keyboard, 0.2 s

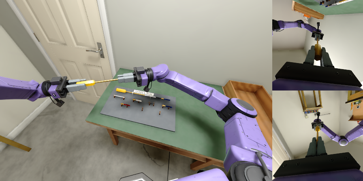R -75 342 396, -98 0 -20, 20 1 -98, 7. L -240 344 361, 98 1 20, -20 7 98, 22. Base. Head -12 47. Camera 639, 0 73 68, 100 0 0

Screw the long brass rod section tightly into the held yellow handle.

R> a1 r1 k25 l5 x7 L> r1 i25 j6 x22
